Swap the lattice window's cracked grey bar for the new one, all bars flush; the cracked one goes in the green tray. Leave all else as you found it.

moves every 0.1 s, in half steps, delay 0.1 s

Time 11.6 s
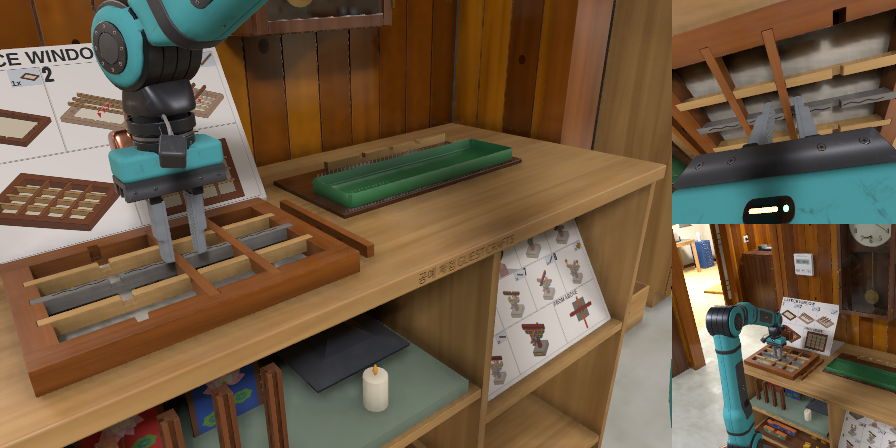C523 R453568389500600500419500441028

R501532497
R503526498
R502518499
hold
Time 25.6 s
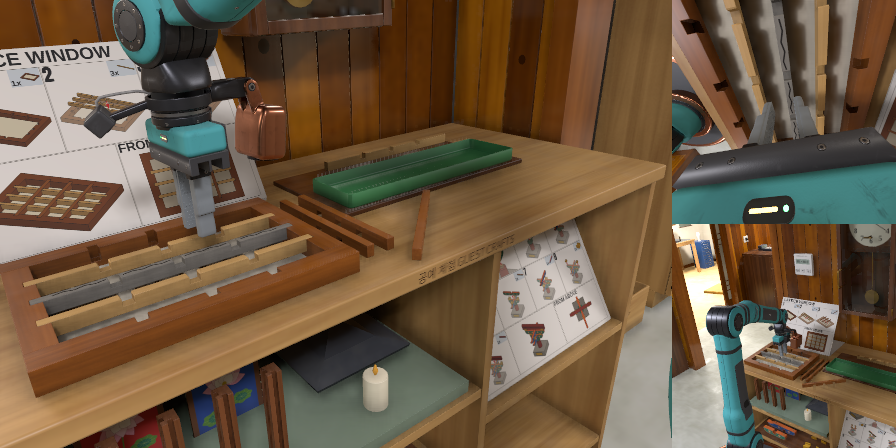C523 R453563395500600500438500579028

R471528488
R488518493498504501500
hold
hold
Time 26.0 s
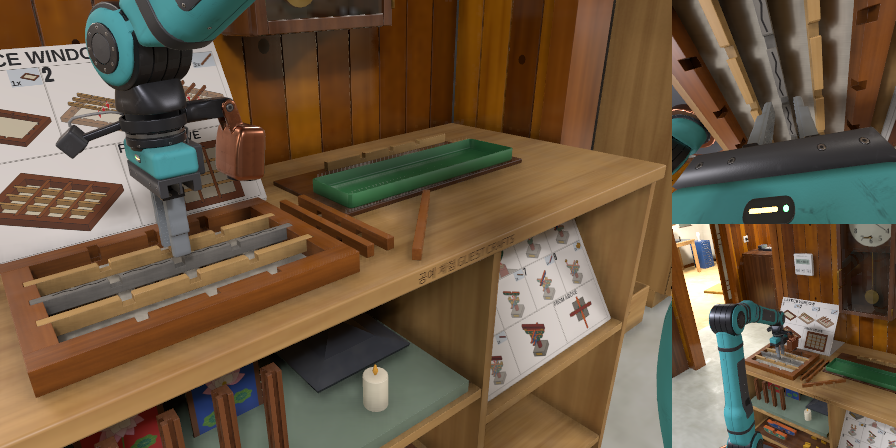C523 R449567393500600499441500581028

hold
R502506499
R502518499
R502526499
R502528499
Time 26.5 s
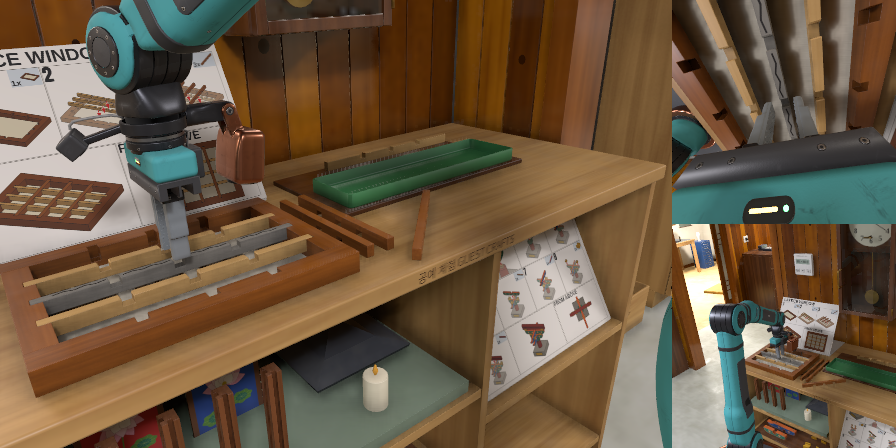C523 R449569393500600499441500581028

R502524499
R502518499
R502510499
hold
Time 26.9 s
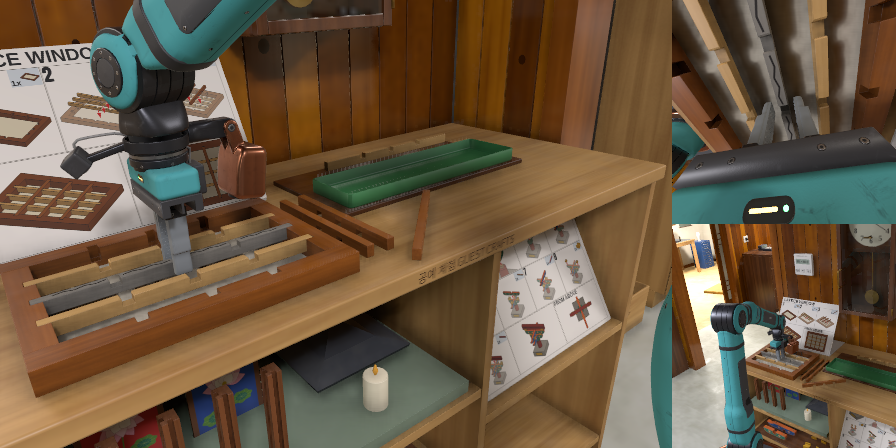C523 R449574393500600499441500581028

hold
hold
R502498499500500500472
hold
hold
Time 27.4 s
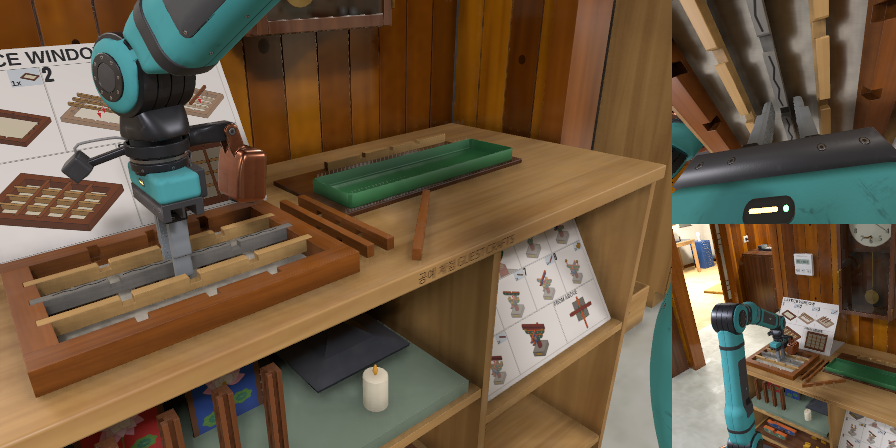C523 R449574393500600499441500581017

hold
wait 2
R502488499
R502478499
R502462499
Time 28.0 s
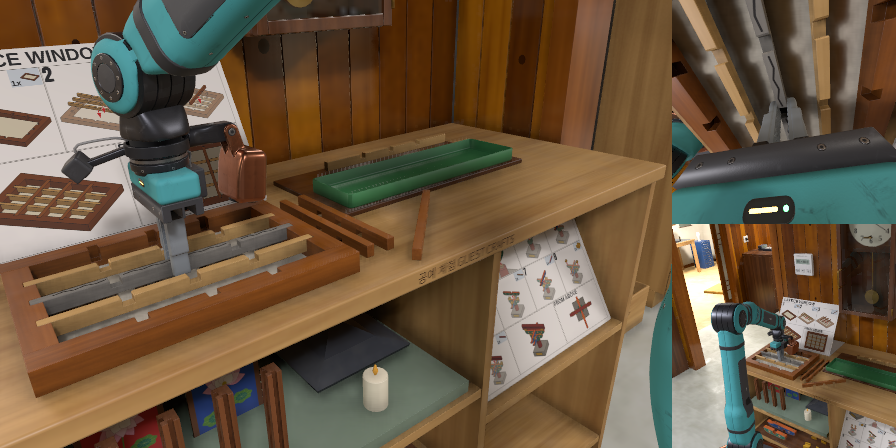C523 R449574393500600499441501581011

R504452502
R516444513
R534444530
R558454555
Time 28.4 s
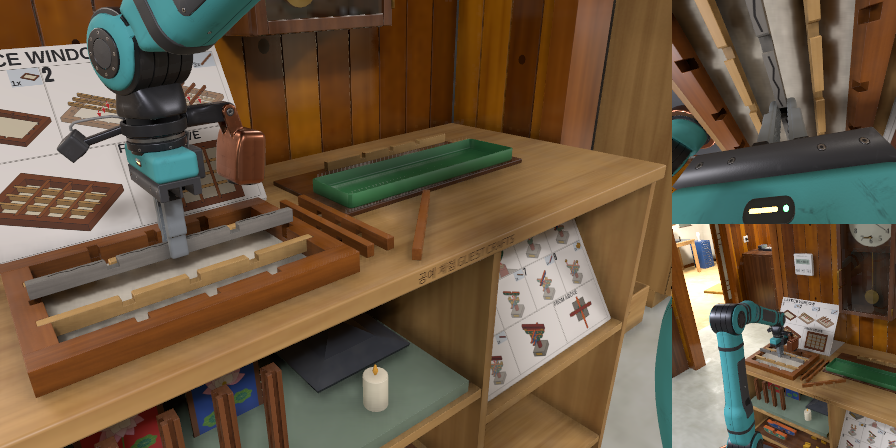C523 R451565396500600499441500581011

R578470575
R591484591
R597492597
R600496597
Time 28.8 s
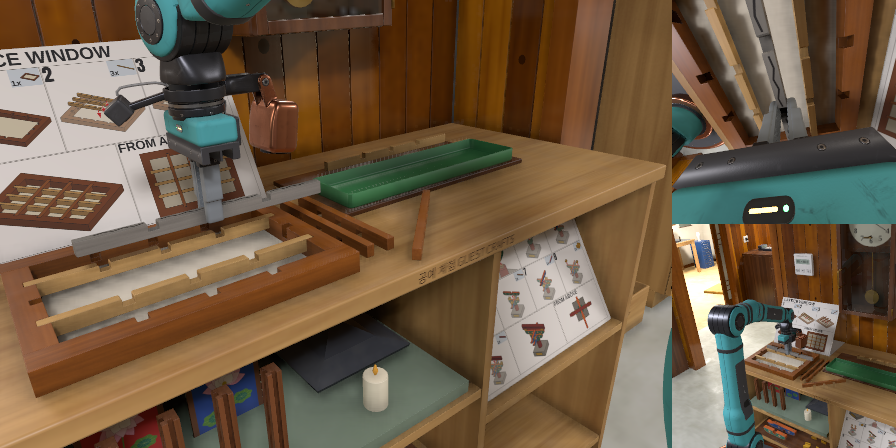C523 R463561408499600499441501581011

R601498596
R601498596
R600498597
R600496597
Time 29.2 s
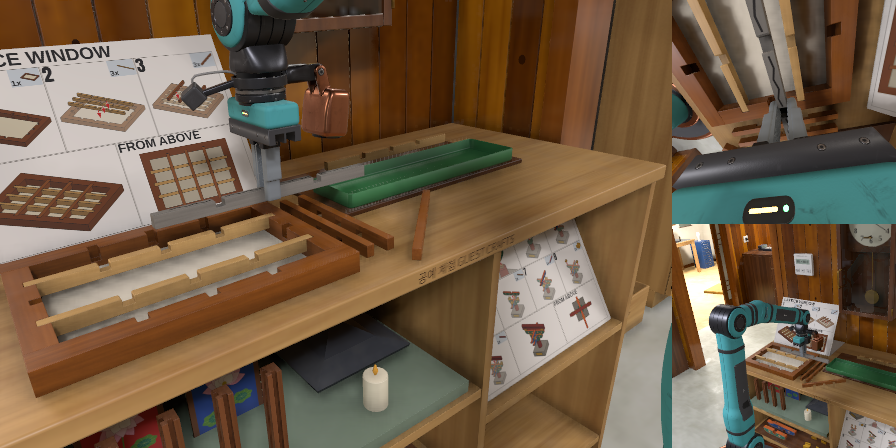C523 R481561426499600499441501581011

R601496599503502498500
R601498599
R601500599
R598500598502500499500
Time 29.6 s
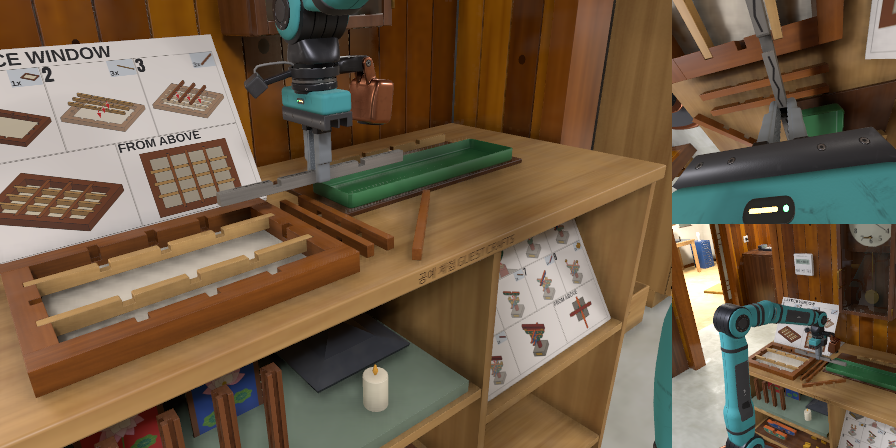C523 R498561443500600499442500581011

R598498598
R598498598
R600498597
R600498597
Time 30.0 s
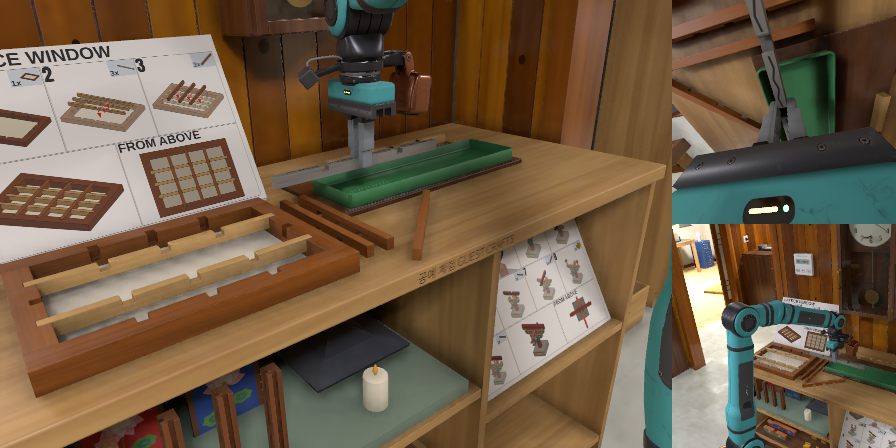C523 R512561458499600499442500581011

R596502595
R586508584
R572514573
R552522550
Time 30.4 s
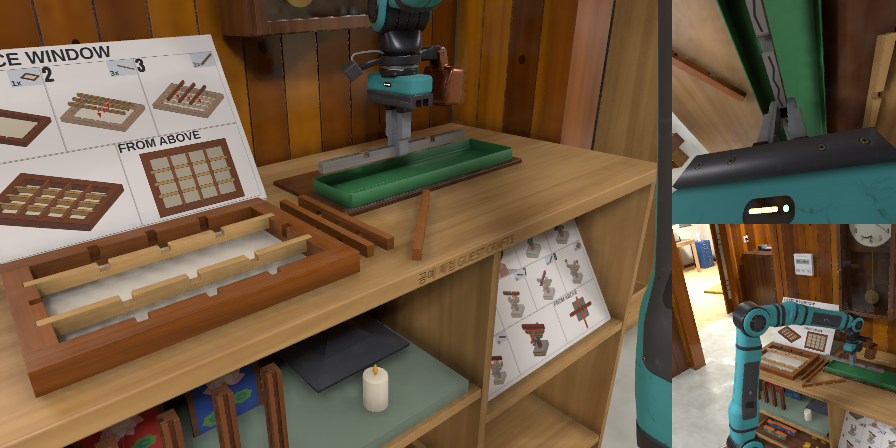C523 R528562473500600499442500581011

R534526533
R517520515
hold
hold
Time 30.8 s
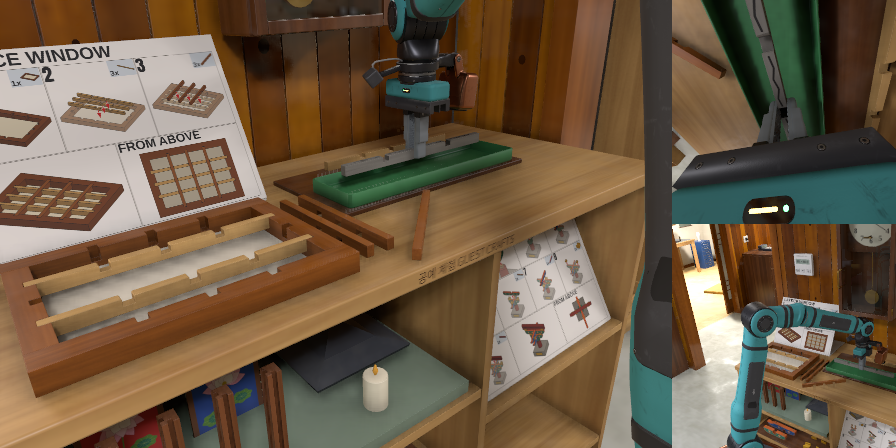C523 R534566479500600500442500581011

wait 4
R499496498
hold
hold
R499510498
R497522499
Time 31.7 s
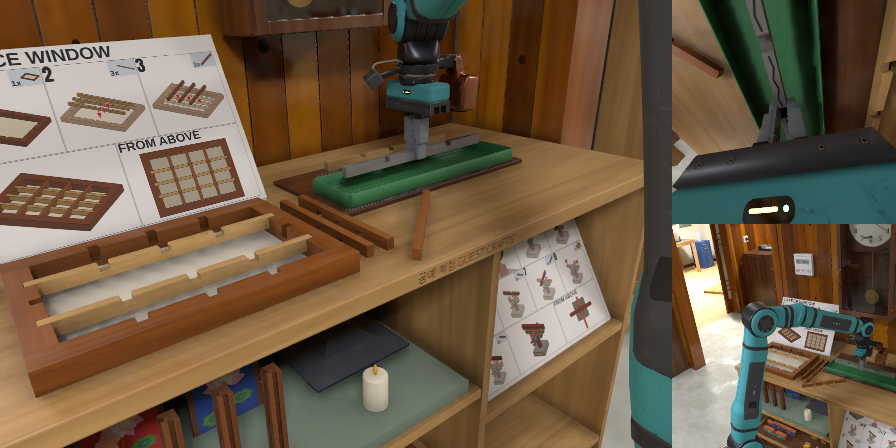C523 R533566479500600500442500581011

R497534499
R499534498
R502528499
R502518499
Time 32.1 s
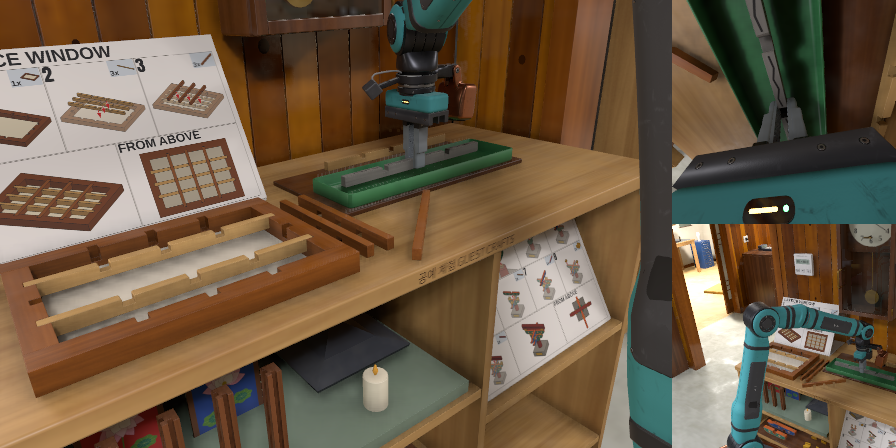C523 R533572479500600500442500581011

hold
R499502498
hold
hold
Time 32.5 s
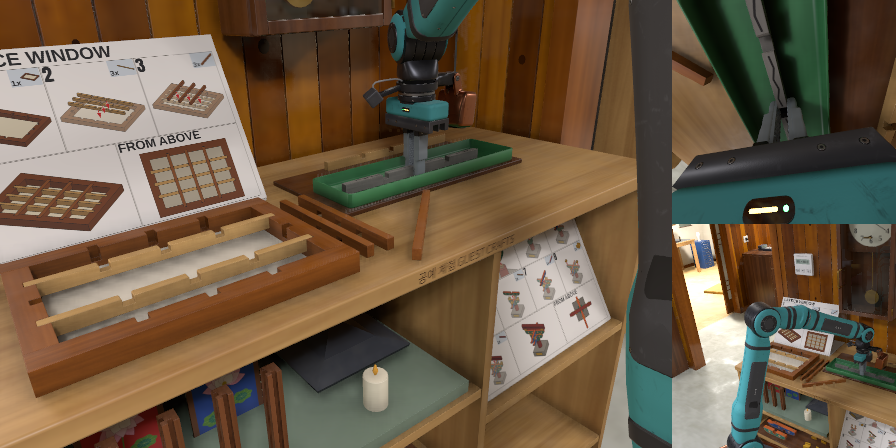C523 R533573479500600500442500581011

R500498500500500500513
hold
hold
R501498497
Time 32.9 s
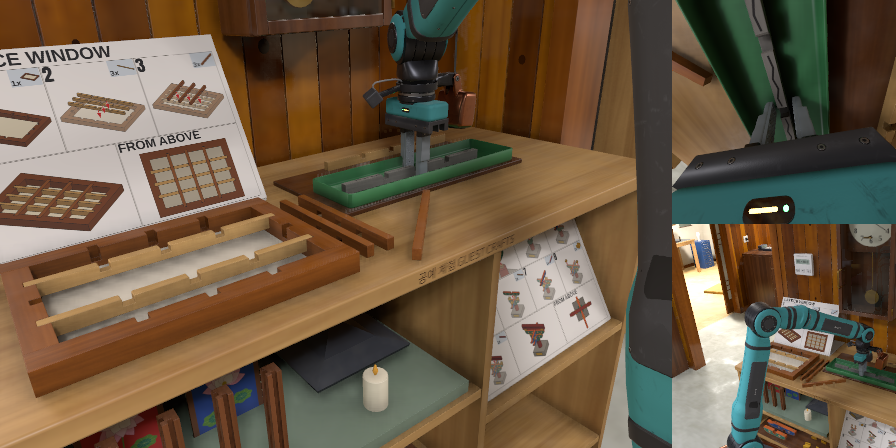C523 R533574479500600500442500581024

R501494497
R501484497
R499474498
R499464498
R497456509503500501500
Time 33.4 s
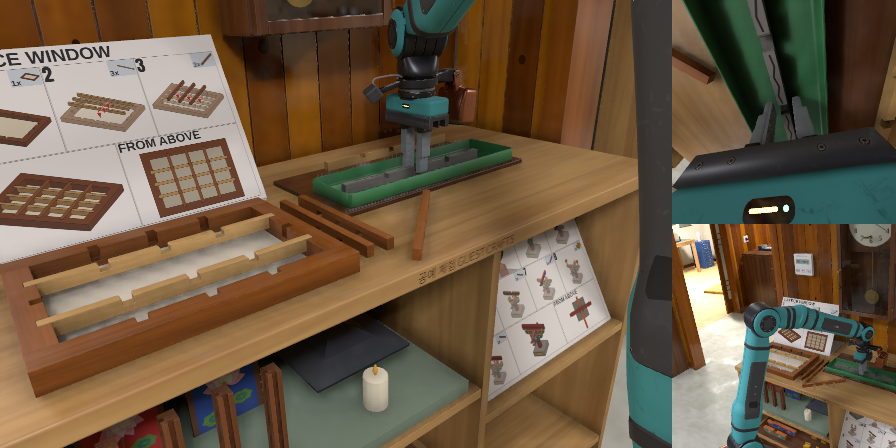C523 R533570479500600500442500581024

R495450529505500504500
R489456560510500508500
R483466590515500512500
R478482612520498513500
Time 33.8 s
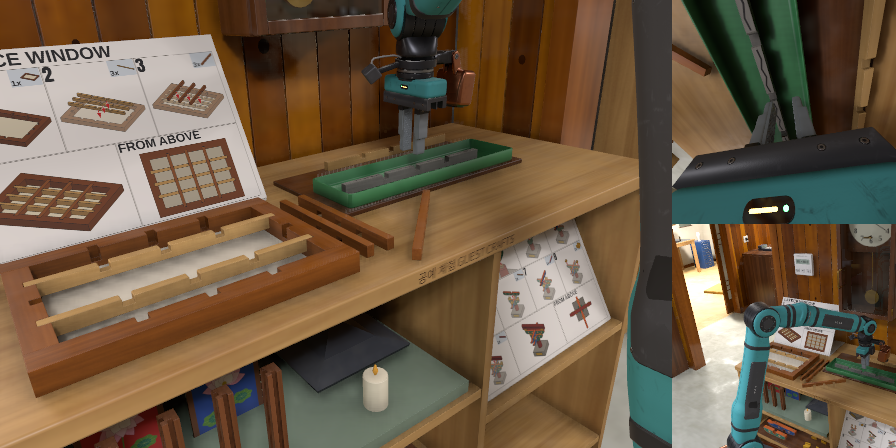C523 R531563490495600506442493581024

R476490624523498516500
R477498618522498515500
R480504604519500514500
R484512582514500510500
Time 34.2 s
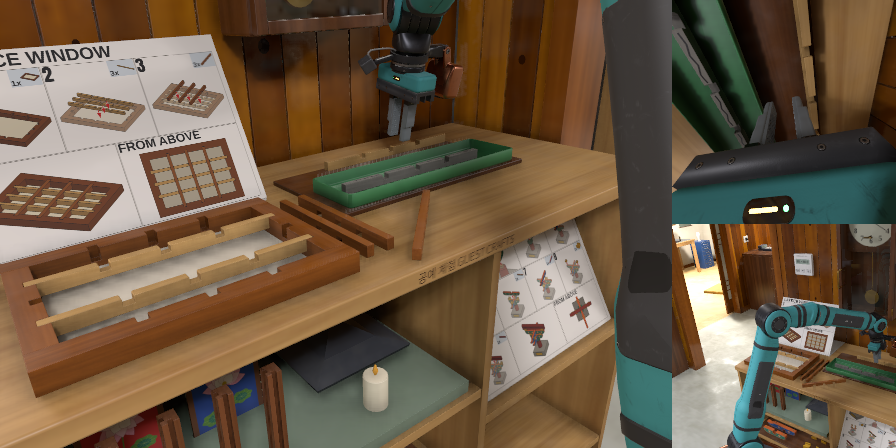C523 R527563510487598517442479579024

R490520557
R493520533
R495512515503500501500
hold
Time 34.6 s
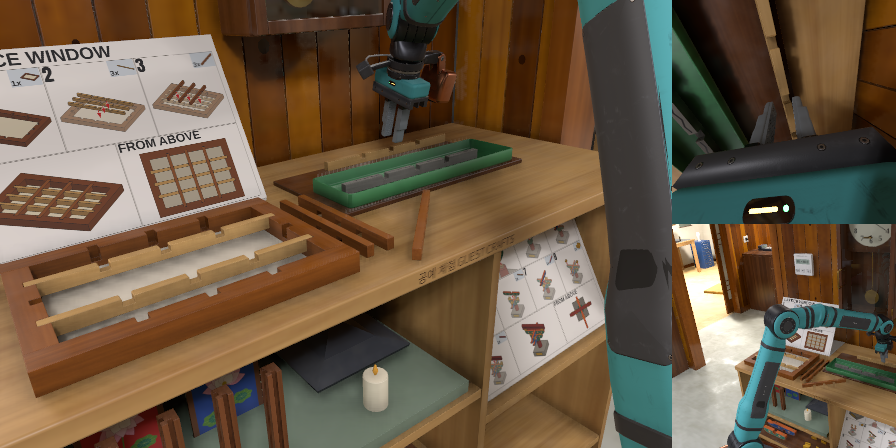C523 R526566516485597519443476578024

hold
hold
hold
R500508500
R498520501
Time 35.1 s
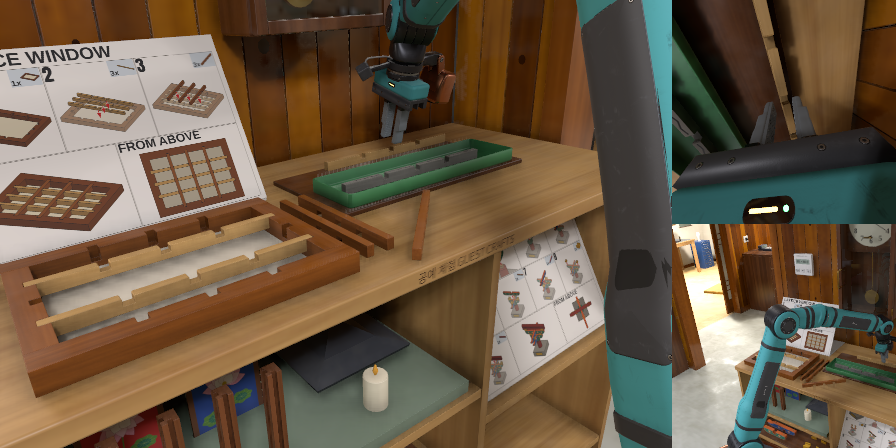C523 R526566516485597519443476578024

R498530504
R496532505
R496526505
R497518502
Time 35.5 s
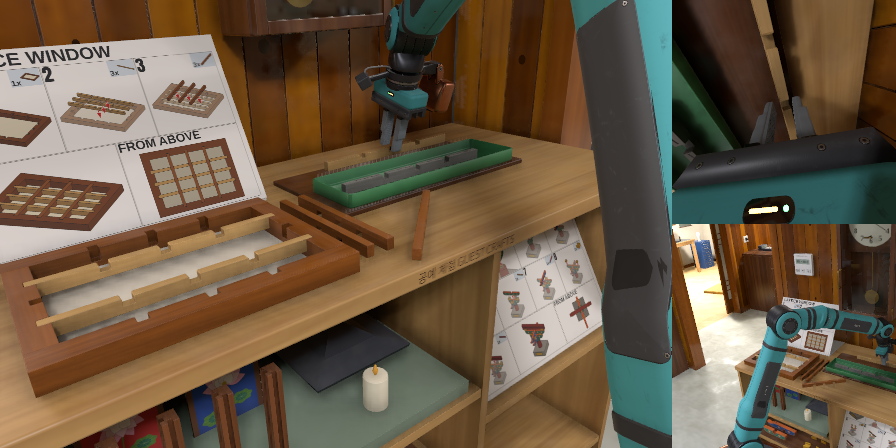C523 R525572517485597519443476578024

R498510501
hold
hold
hold
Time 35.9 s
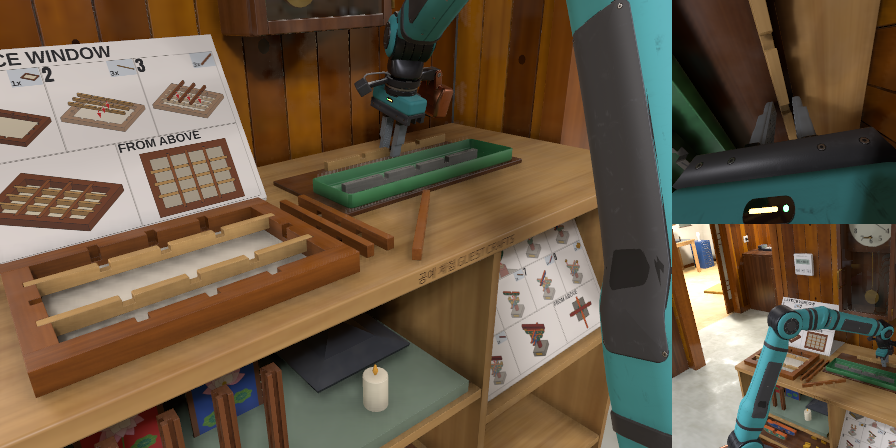C523 R525574517485597519443476578024

R499496498500500500476
hold
hold
hold
hold
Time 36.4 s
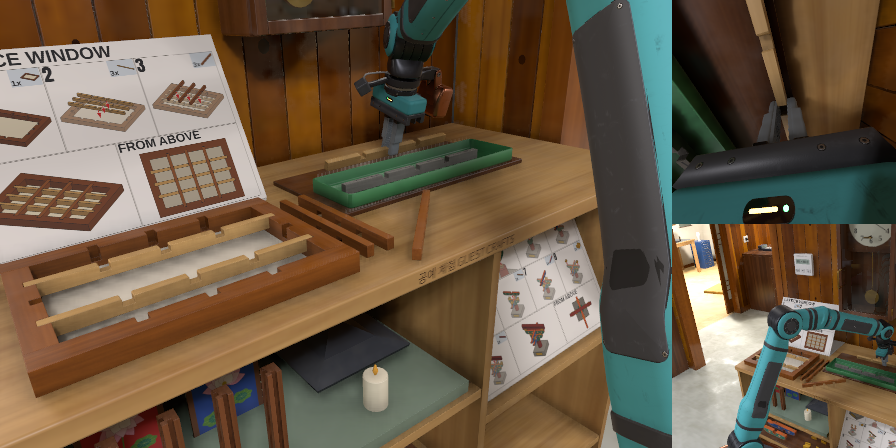C523 R525573517485597519443476578011

hold
R502490496
R504480495
R506462491
R504450488
R492444474
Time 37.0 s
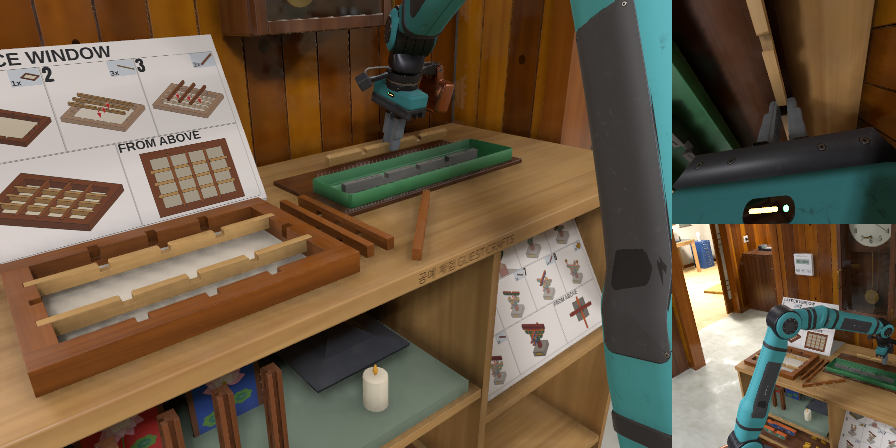C523 R526569516485597519443476578011

R479446457
R456456429
R441470407
R430484390499500498500
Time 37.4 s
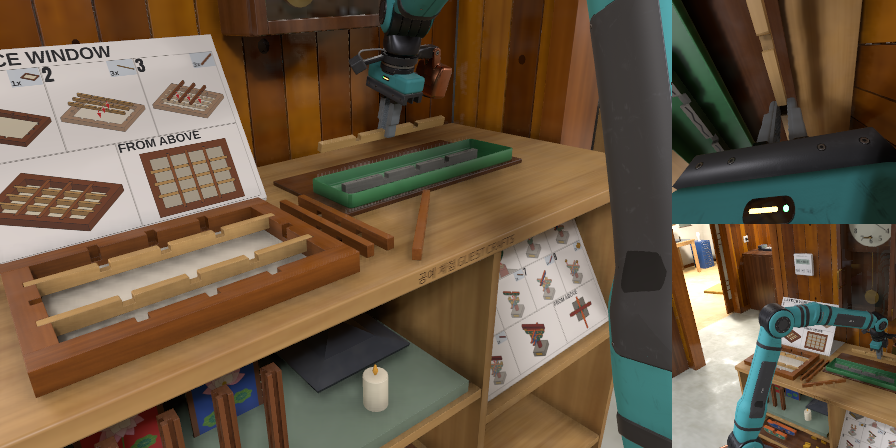C523 R520561506486597519443476578011

R426492384496500498500
R427496381495500496500
R427498381492500496500
R427498381491500494500
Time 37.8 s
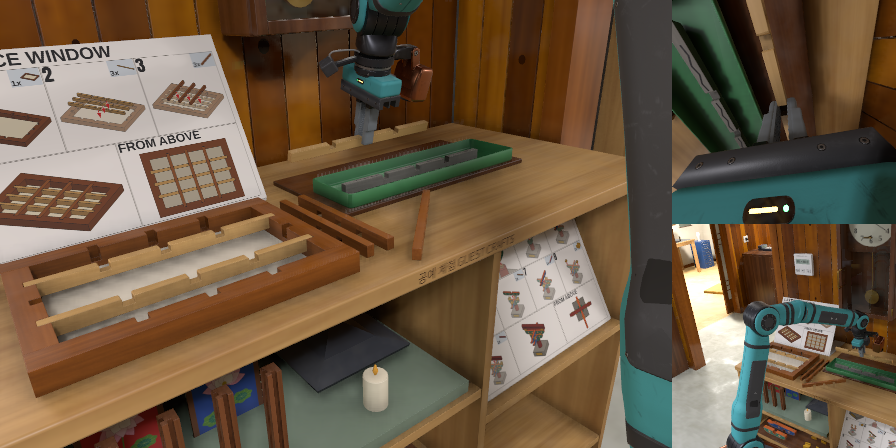C523 R506561484488598517442479579011

R427498381491500494500
R427498381491500494500
R428498380491500494500
R427498381492500496500
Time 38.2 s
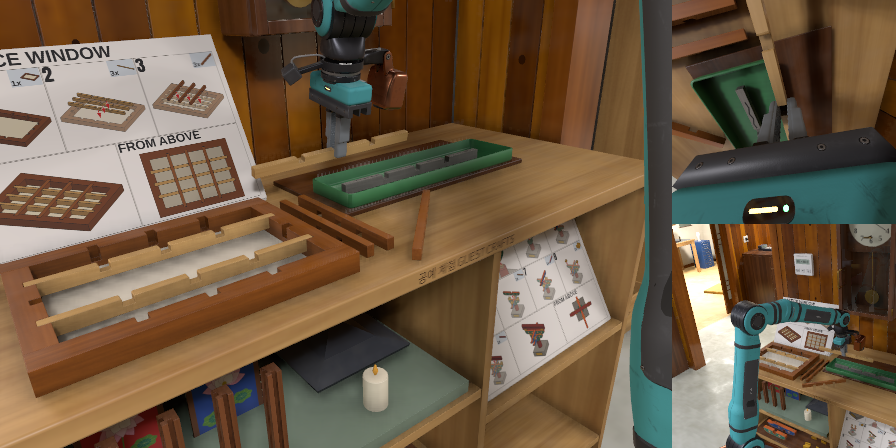C523 R495561466492599513442485580011

R427498381492500496500
R428498380491500494500
R428496380491500494500
R427498381491500494500
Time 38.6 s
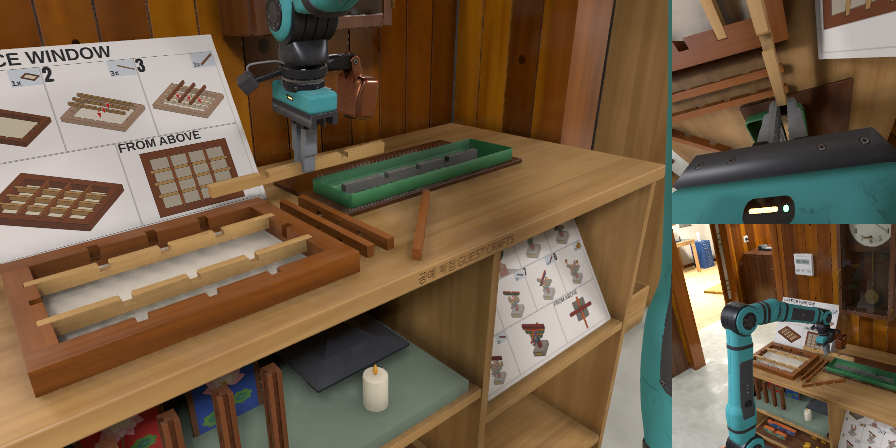C523 R482561446496599509442490581011

R427498381489500495500
R427498381491500497500
R428498380491500497500
R427496381492500496500
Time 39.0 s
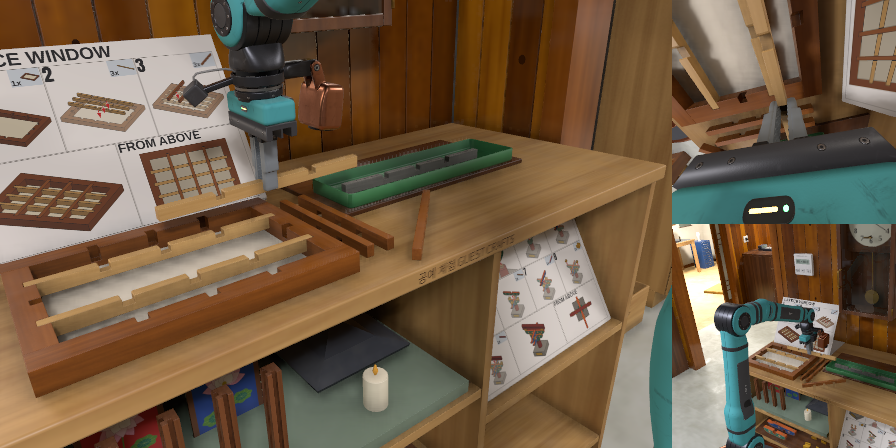C523 R470561426499600505442496581011

R428496382492500496500
R429498384493500497500
R429502389
R436510399
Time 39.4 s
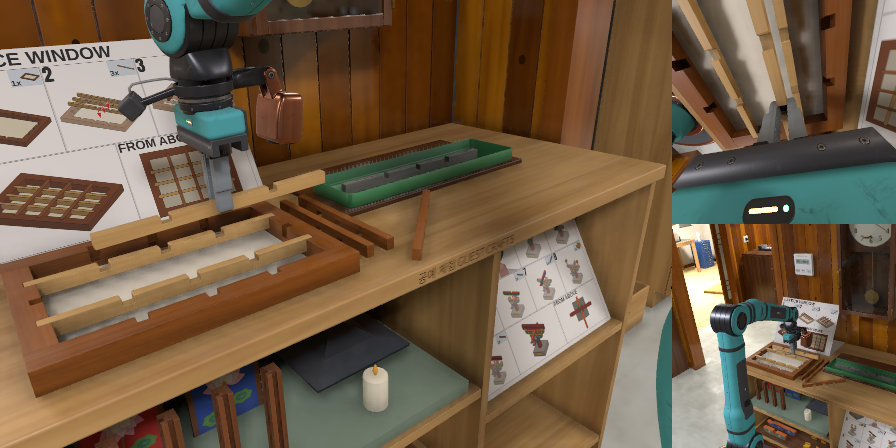C523 R456561404501600502442499581011

R446518414
R462526439
R478530462
R489522483
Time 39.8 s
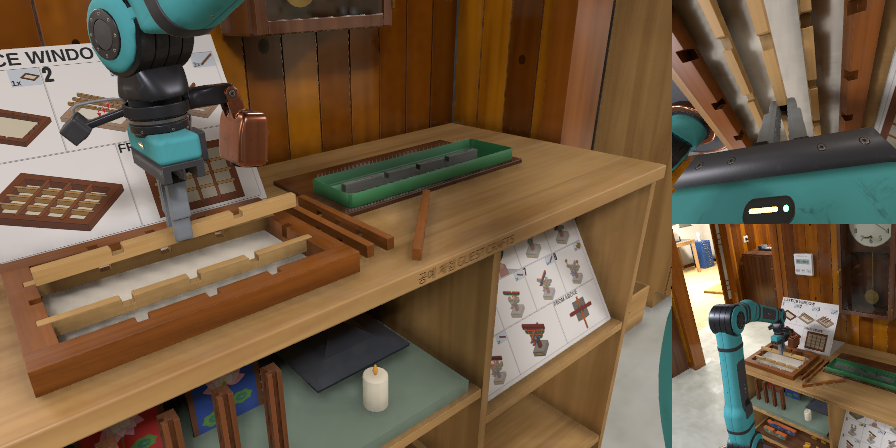C523 R450565395501600501441500581011

hold
R501500497500500500500
hold
hold
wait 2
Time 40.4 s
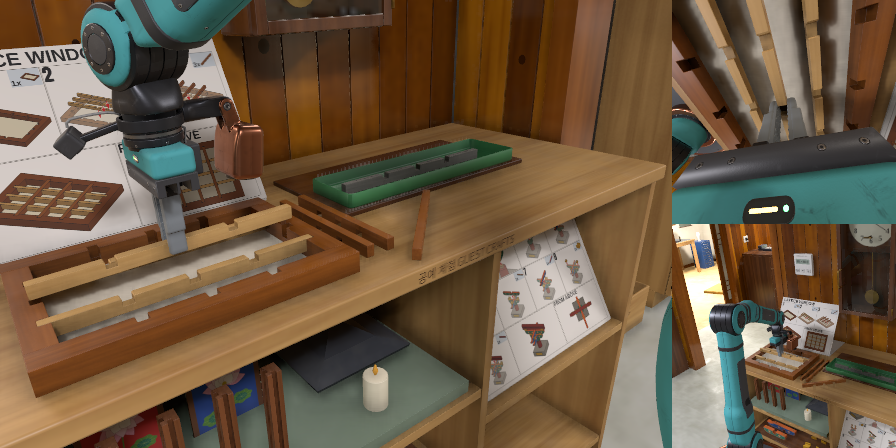C523 R449567394501600501441500581011

hold
R504496499
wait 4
R502500499
R503502498
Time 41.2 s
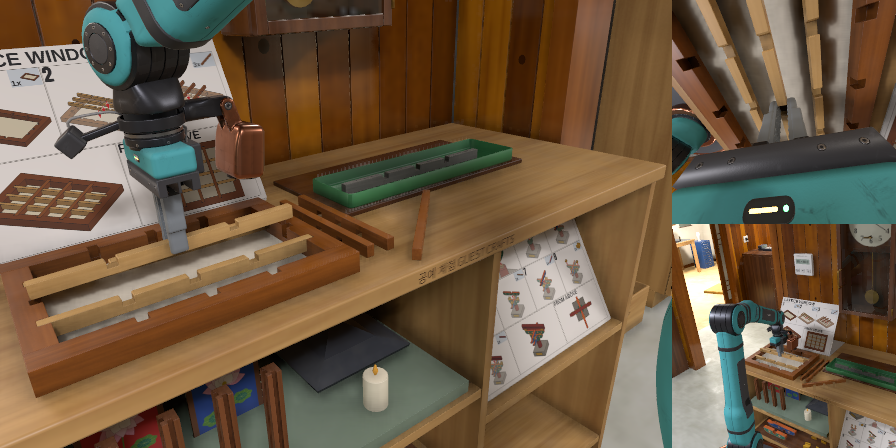C523 R449567394501600501441500581011

R504506499
R504506499
R502506499
R498506497
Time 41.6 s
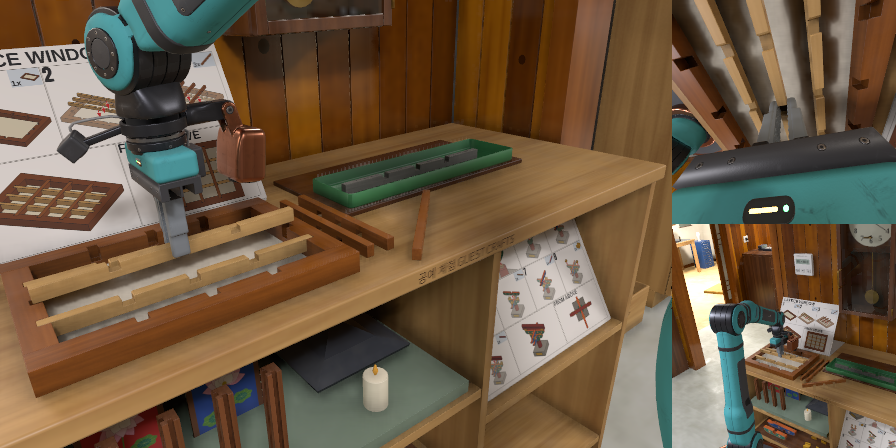C523 R450568394501600501441500581011

R498506497
R499506498
R502508499
R502508499
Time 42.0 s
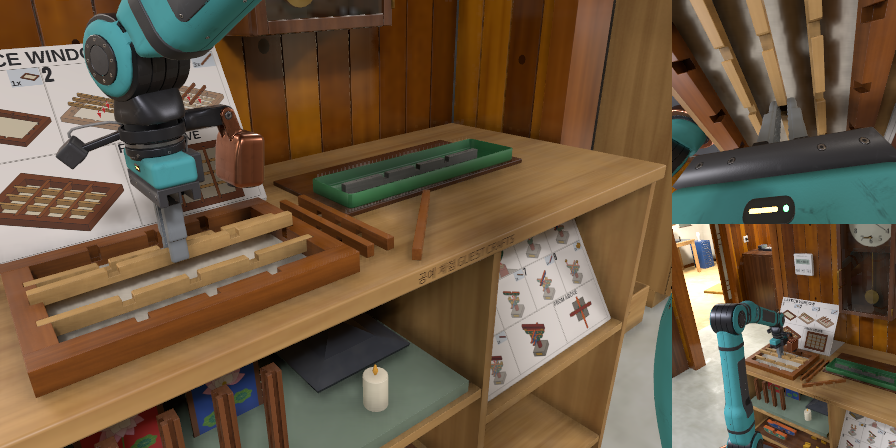C523 R449570394501600501441500581011

R502510499499500503500
R502512499
R503512501
R503512501498500501500
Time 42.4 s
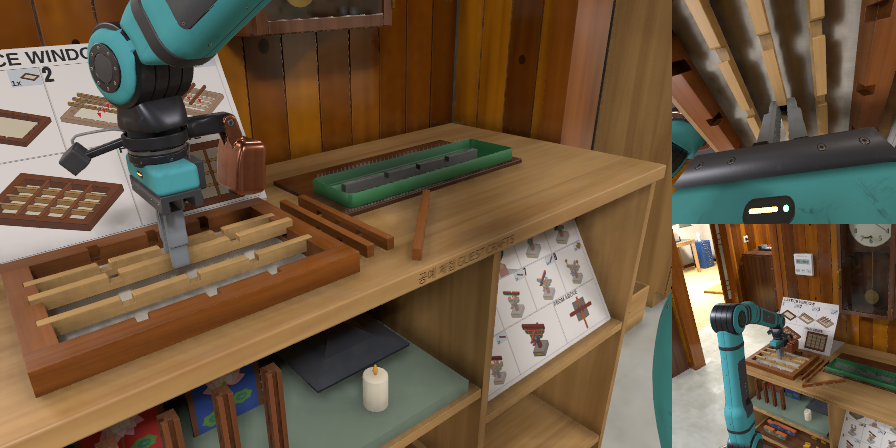C523 R449572394500600501441500581011

R502508499
R502504499
hold
hold
R502502499500500500517
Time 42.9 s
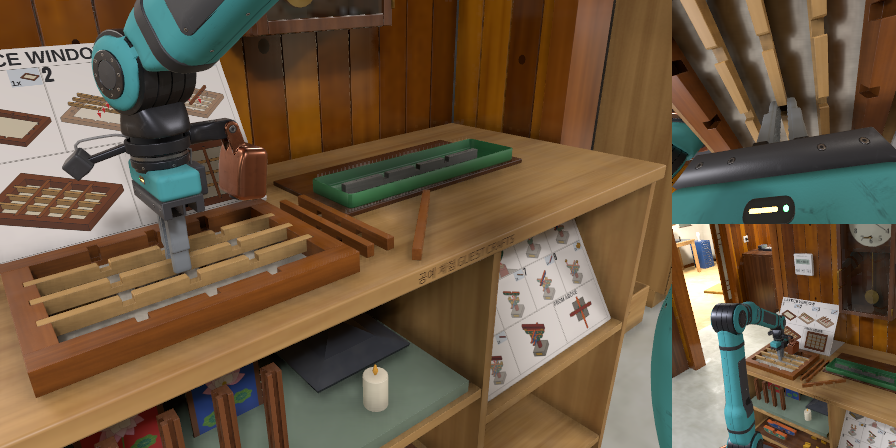C523 R449573394500600500441500581011

hold
hold
hold
R502490499
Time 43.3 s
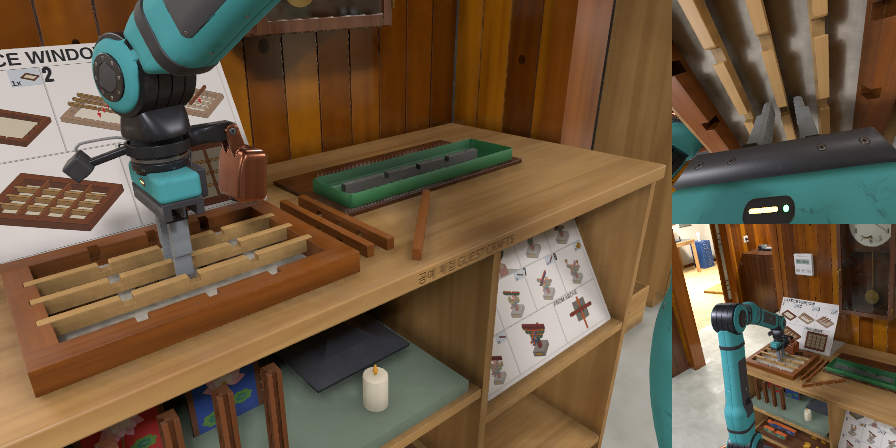C523 R449574394500600500441500581028

R502482499
R502472499
R503464498
R511454502500494500500
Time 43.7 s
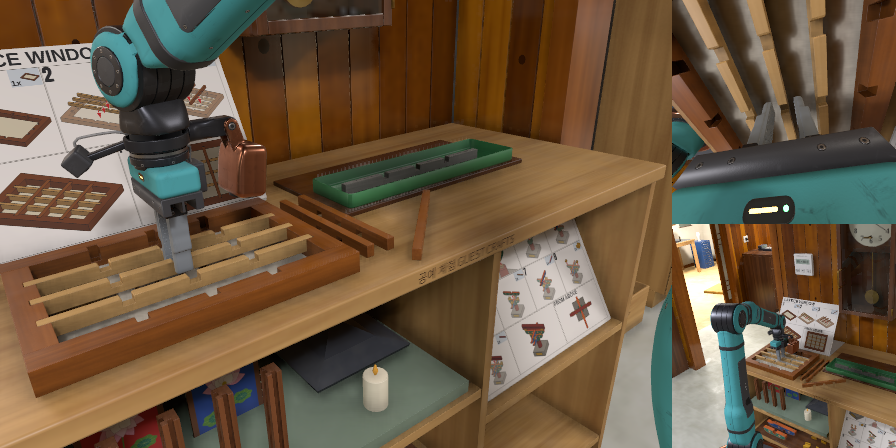C523 R449571394500600500441500581028

R529444507500484500500
R557444518500476500500
R588456528501472502500
R613474538500470500500
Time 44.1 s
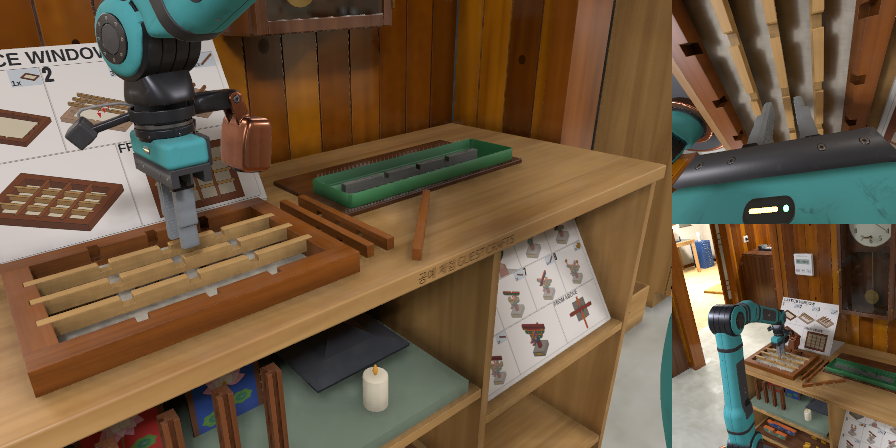C523 R457562396500600500433500574028

R627486544500468500500
R632494545502468499500
R634496544502468499500
R636498543502470499500
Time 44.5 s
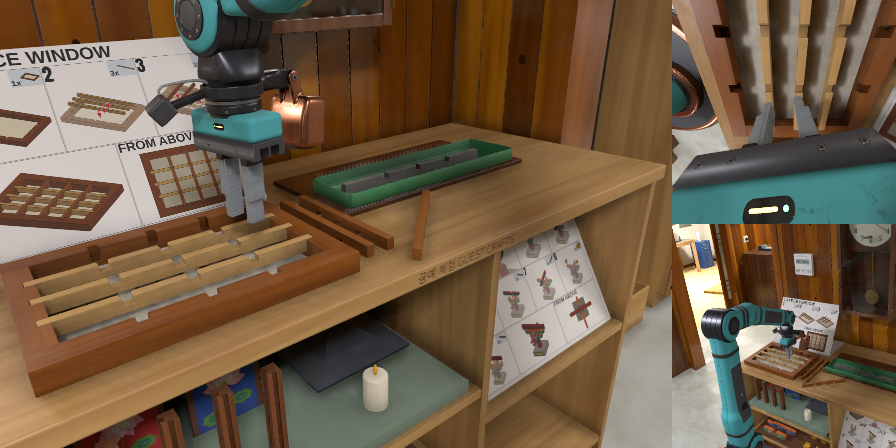C523 R478561404499600500420500560028

R634498544502470499500
R634500544502468499500
R634498544502468499500
R634502544502468499500
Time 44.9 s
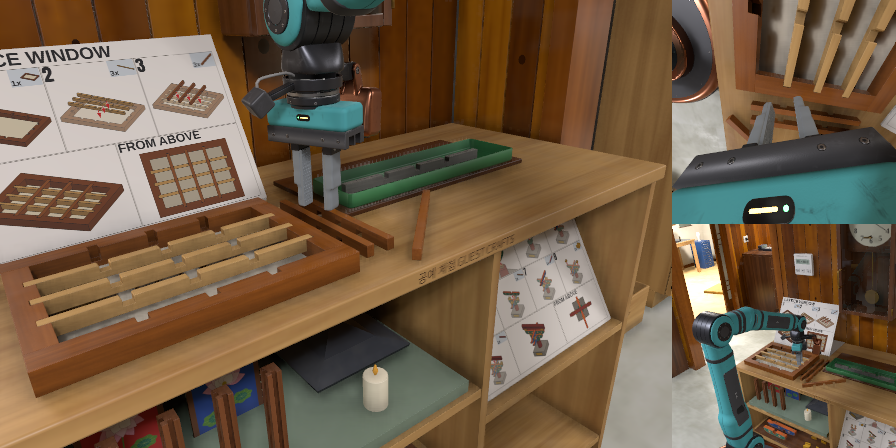C523 R498561411499600500411499546028

R631504543501468497500
R620514541501470497500
R603528533501474497500
R576538524502480499500
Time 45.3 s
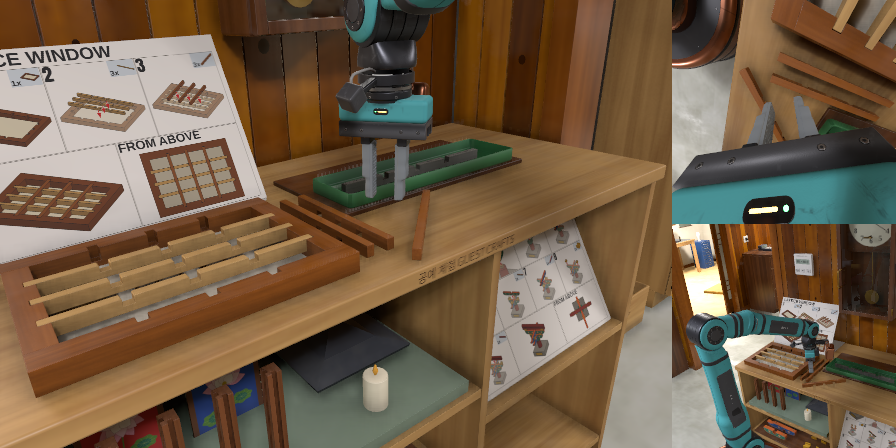C523 R521563419499600499404499528028

R548544514502486499500
R524536508502492499500
R509522503
R503506501502498499500
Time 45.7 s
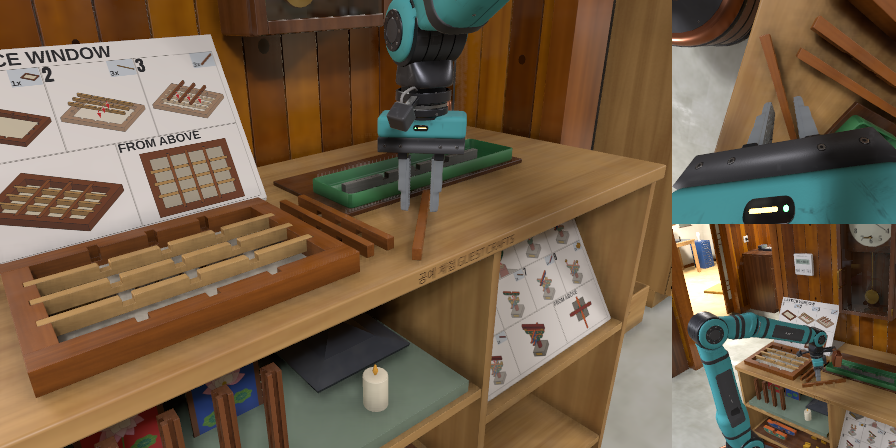C523 R527569421499600500402499521028

hold
hold
hold
hold
R499500498
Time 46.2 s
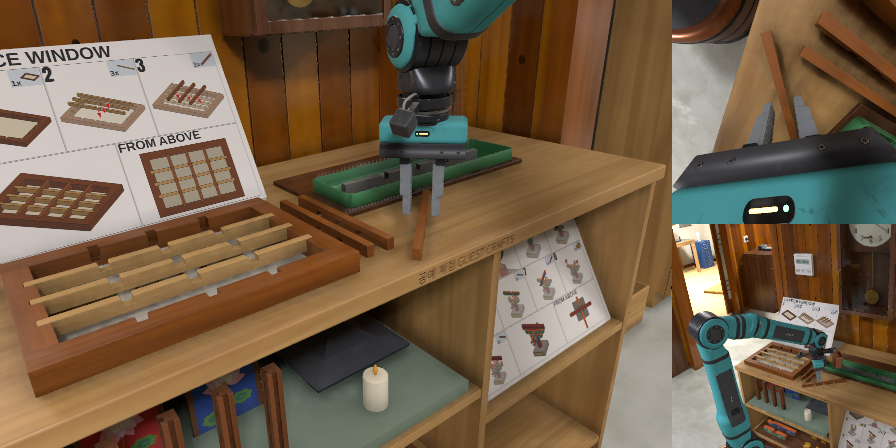C523 R527569421500600500402500521028

hold
hold
hold
R502510499
R503520498
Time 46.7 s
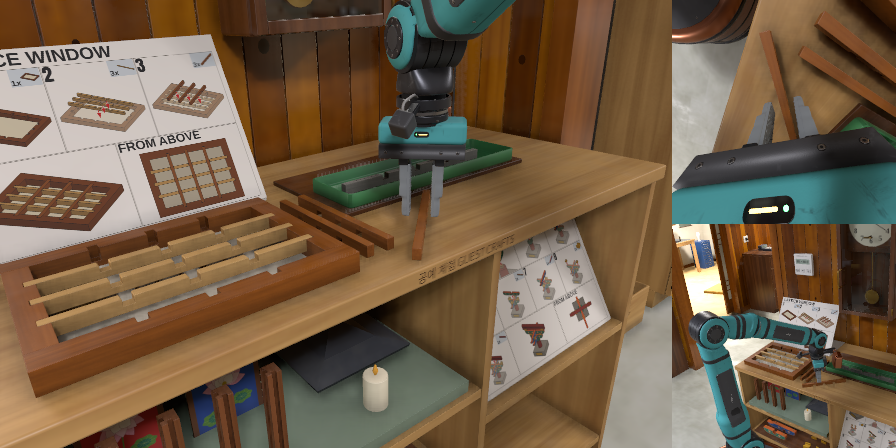C523 R527571421500600500402500521028

R503530498
R502530499
R500526500
R500518500
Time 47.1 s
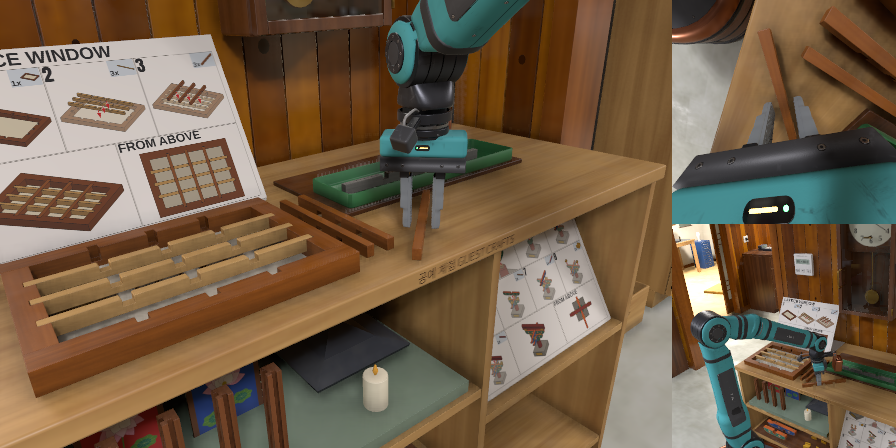C523 R527576421500600500402500521028

hold
R501502497
hold
hold
R501498497500500500472
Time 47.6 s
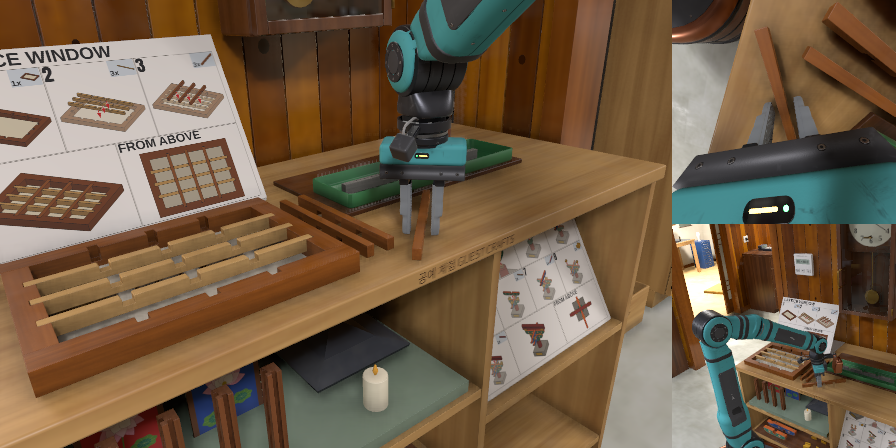C523 R527577421500600500402500521028

hold
hold
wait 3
R500490500
R500480500
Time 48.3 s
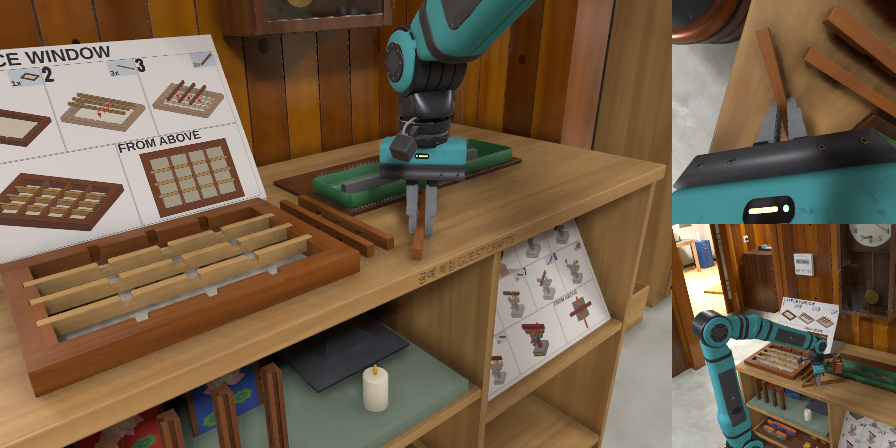C523 R527576421500600500402500521011

R502464499
R499452498500498500500
R489440495500486500500
R473436489502474499500
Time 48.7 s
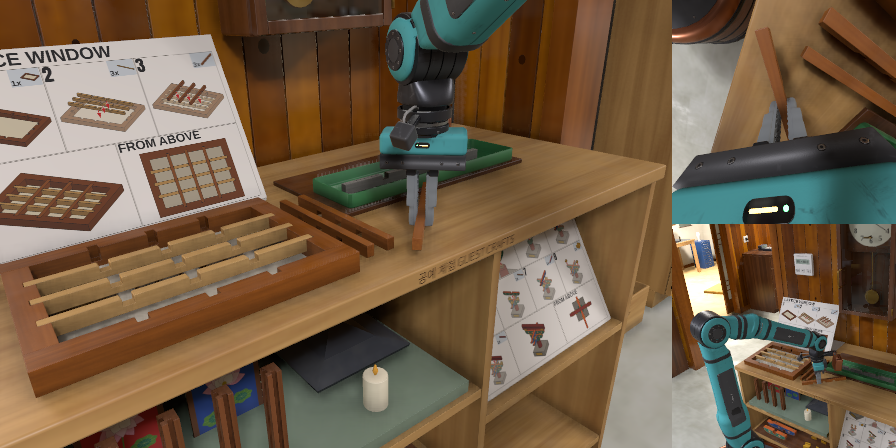C523 R527570421500600500402500519011

R445442479502464499500
R418454470503460501500
R395472461500460500500
R384486459501460502500
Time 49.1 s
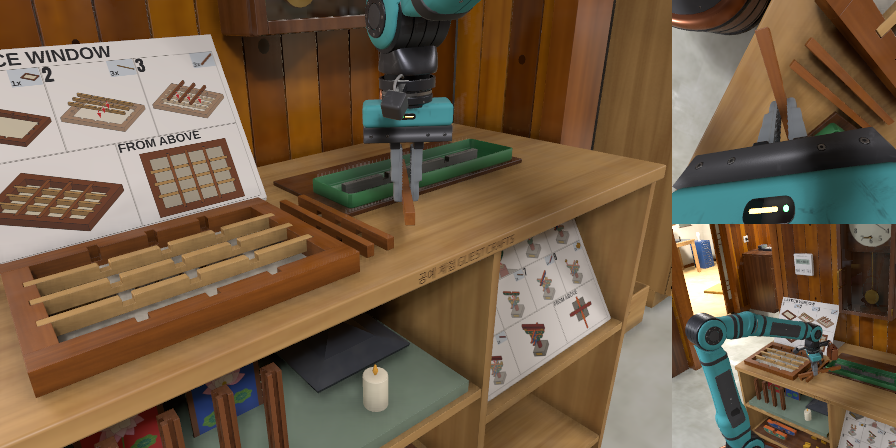C523 R515561416501600501400501497011

R381494456501460502500
R381498456499458503500
R379500455499458503500
R379500455499458503500
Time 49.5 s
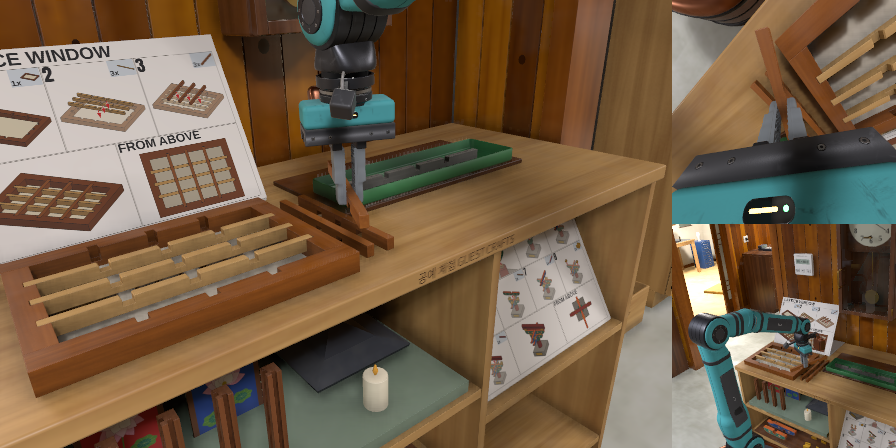C523 R497561410500600502403501476011

R382502455501460502500
R387506459501460502500
R402514464499464503500
R419522472499468503500
